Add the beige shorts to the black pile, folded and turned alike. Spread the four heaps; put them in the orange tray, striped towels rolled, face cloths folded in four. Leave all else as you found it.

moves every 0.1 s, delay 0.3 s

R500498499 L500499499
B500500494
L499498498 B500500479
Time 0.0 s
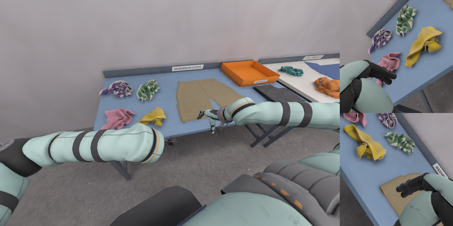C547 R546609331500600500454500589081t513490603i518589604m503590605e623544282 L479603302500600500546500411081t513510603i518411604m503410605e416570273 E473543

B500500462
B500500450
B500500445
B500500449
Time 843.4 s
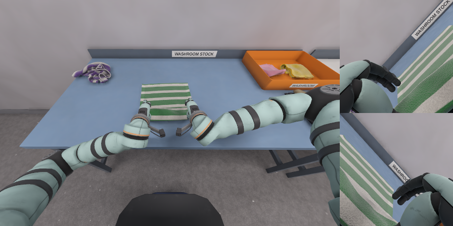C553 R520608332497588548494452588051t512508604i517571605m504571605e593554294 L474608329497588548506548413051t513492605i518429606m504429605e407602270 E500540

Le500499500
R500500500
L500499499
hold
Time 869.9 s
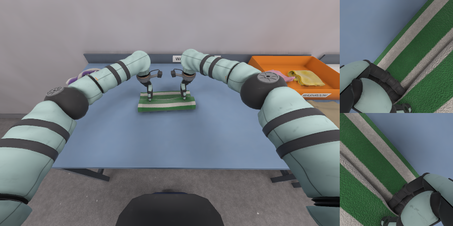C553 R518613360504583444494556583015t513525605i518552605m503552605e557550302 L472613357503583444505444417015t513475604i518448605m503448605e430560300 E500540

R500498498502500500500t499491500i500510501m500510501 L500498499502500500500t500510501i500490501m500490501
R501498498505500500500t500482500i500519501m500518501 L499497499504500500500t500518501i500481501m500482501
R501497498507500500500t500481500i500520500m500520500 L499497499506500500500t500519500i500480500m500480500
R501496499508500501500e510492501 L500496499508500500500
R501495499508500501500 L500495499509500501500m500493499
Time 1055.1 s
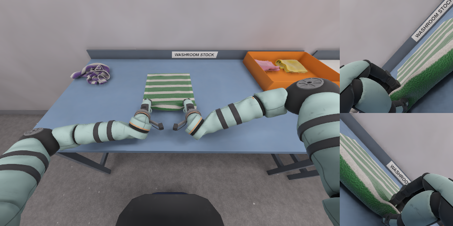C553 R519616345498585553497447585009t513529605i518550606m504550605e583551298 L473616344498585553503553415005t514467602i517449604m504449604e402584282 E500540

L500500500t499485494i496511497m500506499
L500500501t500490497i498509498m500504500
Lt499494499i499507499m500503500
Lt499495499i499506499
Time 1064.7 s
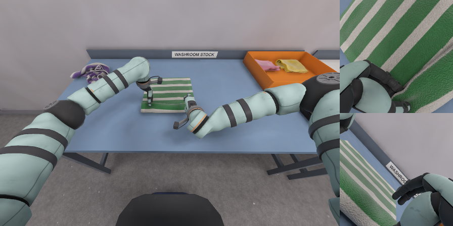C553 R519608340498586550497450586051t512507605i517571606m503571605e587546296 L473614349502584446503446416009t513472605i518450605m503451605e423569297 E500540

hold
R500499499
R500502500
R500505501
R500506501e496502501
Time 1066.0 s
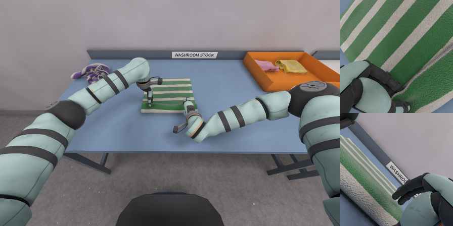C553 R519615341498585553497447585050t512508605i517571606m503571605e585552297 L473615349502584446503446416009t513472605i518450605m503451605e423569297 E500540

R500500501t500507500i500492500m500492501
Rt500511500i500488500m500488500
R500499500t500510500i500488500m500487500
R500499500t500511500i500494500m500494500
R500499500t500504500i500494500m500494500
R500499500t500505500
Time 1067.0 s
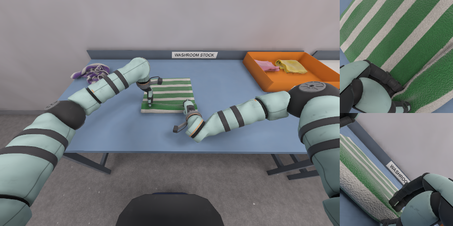C553 R519615342498585553497447585023t513521605i517556606m503556606e585553297 L473615349502584446503446416009t513472605i518450605m503451605e423569297 E500540

R500500501t501506498i499493498m500497499
Rt500504499i499495499m500498500
R500500500t500502500i499496499
Rt500501500i500497499m500499500
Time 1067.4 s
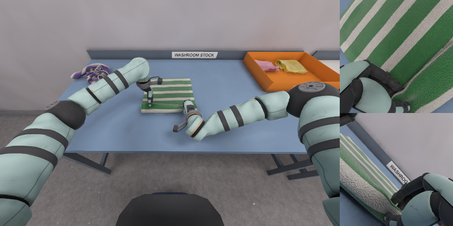C553 R519616343498585553497447585008t513531603i518551604m503551604e585553297 L473615349502584446503446416009t513472605i518450605m503451605e423569297 E500540

Rt500500501i500498500
Rt500499500
Ri500498500
hold
Rt500501500
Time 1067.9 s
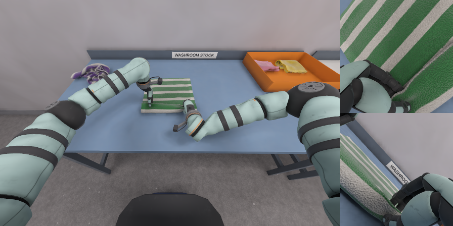C553 R519616343498585553497447585011t513529604i518552605m503552605e585553297 L473615349502584446503446416009t513472605i518450605m503451605e423569297 E500540

Ri500499500m500499500
Rt500501500
hold
L500498499502500500500t500502500i500498500m500497500
L500497499504500500500t500511501i500488501m500488501
L500497499505500500500t500519500i500481500m501484500
Rt499501500 L500497499506500500500t500518499i500482499m501482499
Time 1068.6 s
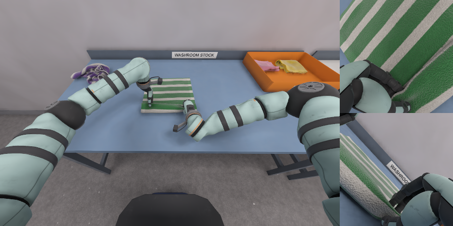C553 R519616343498585553497447585014t513525604i518552606m503551605e585553297 L473615349502584446503446416009t513472605i518450605m503451605e423569297 E500540

L500496500508500500500i500488499
L500495500510500500500t500506499
L499494499512500501500m500497500
L500492498513500501500
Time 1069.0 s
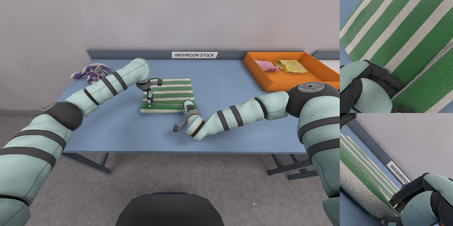C553 R519616343498585553497447585014t513525604i518552606m503551605e585553297 L473614349502588452503452412039t513486605i518434606m504436606e421570296 E500540

L500491498514500500500
L500491496515500500500
L500491495513500501500
L500491494511500501500
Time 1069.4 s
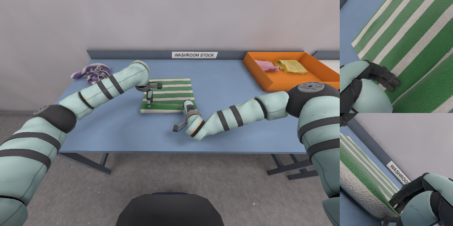C553 R519616343498585553497447585014t513525605i518552606m503551605e585553297 L473612350501595469504469405051t513492604i518429605m504429605e416571294 E500540

L501492494510500500500
L501492494510500500500
L500492492511500501500
L500494489513500501500
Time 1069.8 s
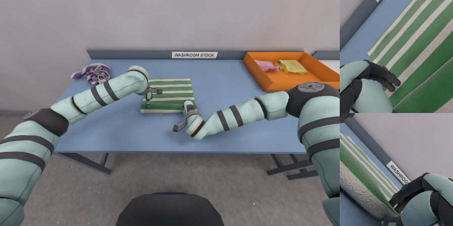C553 R519616343498585553497447585014t513525605i518552606m503551605e585553297 L473609349500599489504489401051t513493604i518429605m504429605e410572291 E500540

L500495488514500500500
L500496488515500500500
L501498491514500501500
L501501493513500501500
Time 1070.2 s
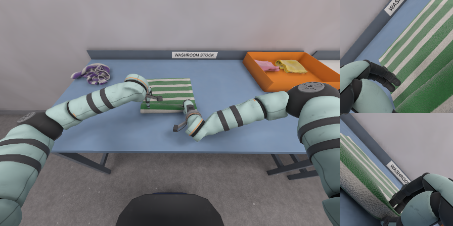C553 R519616343498585553497447585014t513525605i518552606m503551605e585553297 L473606346499600507504507400051t513493604i518429605m504429605e406574289 E500540

L500502494513500500500
L500502495514500500500
L500504495512499501500
L501507494510500501500
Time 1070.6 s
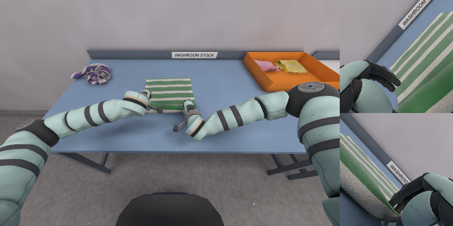C553 R519616343498585553497447585014t513525605i518552606m503551605e585553297 L473606343499596528504528404051t513493604i518429605m504429605e403578285 E500540

L501507495509500500500
L500507495509500500500
L500504496506500500500
hold
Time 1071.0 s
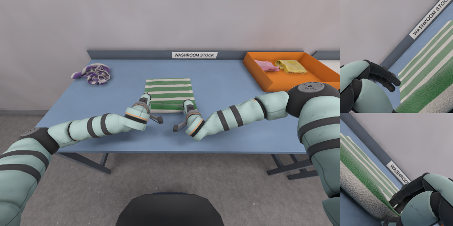C553 R519616343498585553497447585014t513525605i518552606m503551605e585553297 L473608342498589545503545411051t513493604i518429605m504429605e402584282 E500540

hold
L501503499e501498503
L501508499
L500509500
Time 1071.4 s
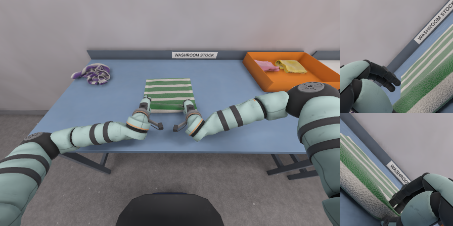C553 R519616343498585553497447585014t513525605i518552606m503551605e585553297 L473610341498585553504553415051t513493604i518429605m504429605e402586280 E500540

L500508499
R500499499 L500504499
L500501499
L500499499
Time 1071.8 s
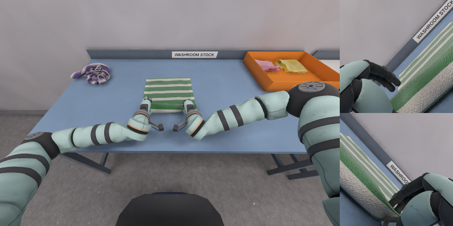C553 R519616343498585553497447585014t513525605i518552606m503551605e585553297 L473613341498585553504553415051t513493604i518429605m504429605e402587280 E500540

hold
Lt500496500i500503500m500503500
L500499500t500491500i500509500m500508500
Lt500487500i500512500m500512500
L500499500t500488500i500512500m500512500
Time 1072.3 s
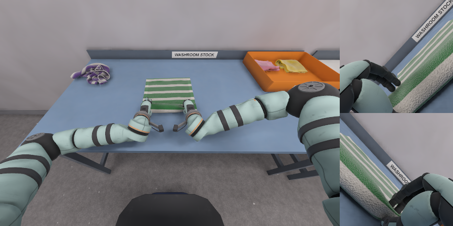C553 R519616343498585553497447585014t513525605i518552606m503551605e585553297 L473615341498585553504553415051t513492604i518429605m504429605e402587279 E500540

L500500501t500496500i500505500m500505500
Lt501487497i499509498m500504499
L500499501t503473490i499518494m500509497
L500499501t504464483i499525490m500513495
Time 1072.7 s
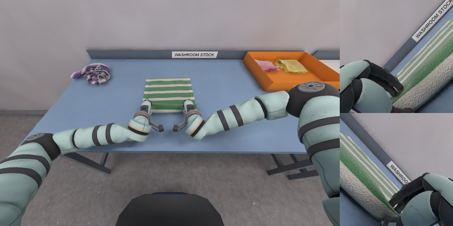C553 R519616343498585553497447585014t513525605i518552606m503551605e585553297 L473615341498585553504553415027t513480604i518441605m504441605e402587279 E500540

L500500500m500512496
L500500500t502479489i500518493
L500500501t502483493i500515495m500506499
Lt500487495i498512496m500505499
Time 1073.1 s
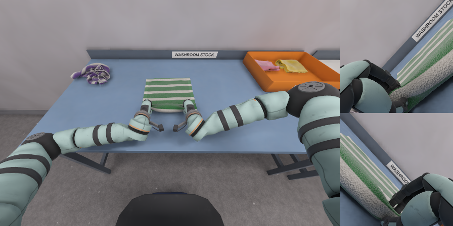C553 R519616343498585553497447585014t513525605i518552606m503551605e585553297 L473615342498585553504553415004t514466601i517449603m504448603e402587279 E500540

L500500501t498491497i495508498m500503500
L500500501t499495499i497507498m500502500
L500500501t499498500i499506499m500501501
Lt499500500i499504499
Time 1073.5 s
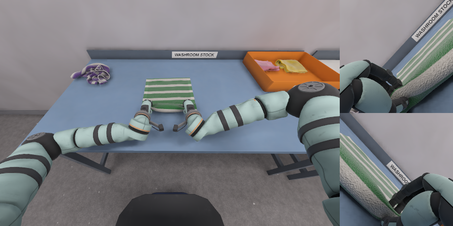C553 R519616343498585553497447585014t513525605i518552606m503551605e585553297 L473616343498585553504553415004t515466602i519449604m503450603e402587280 E500540

Lt499501501i500503500m500500501
hold
Lt500501501i500502500
hold
hold
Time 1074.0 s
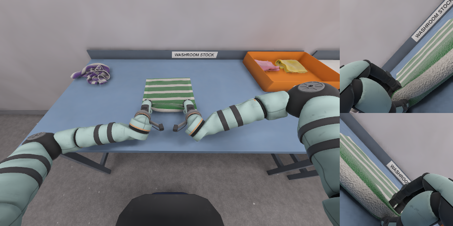C553 R519616343498585553497447585015t513525605i518552606m503551605e585553297 L473616343498585553504553415007t513469603i518449605m503450605e403587280 E500540

Lt499500500
R500499498 L499500499
R500499495499500500500 L500499495499500501500t499500500
R500498493498500500500 L500499492498500500500
R501498491498500500500 L500499491498500500500
R501498490498500500500e499497500 L500499489498500500500
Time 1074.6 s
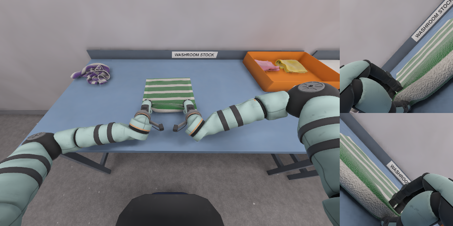C553 R519616343498585553497447585015t513525605i518552606m503551605e585553297 L473616343498585553504553415009t513471604i518450605m503450605e402587280 E500540

R501498488498500500500 L501498487498500500500
R500499486 L501498486498500500500e499501499
R500499485499500500500 L501499485
R501499485498500500500 L501499486499500500500
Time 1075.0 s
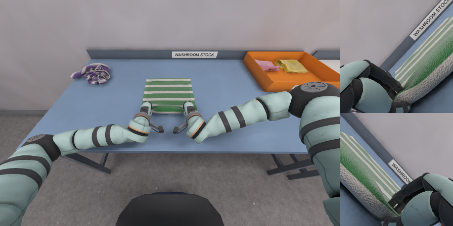C553 R519616340498586550497450586015t513525605i518552606m503551605e586552297 L473616339498586550504550414009t513472604i518450605m503449605e402588278 E500540

R501499485 L501498485498500500500
R500499487499500500500 L500498487
R500499492 L500499493
hold
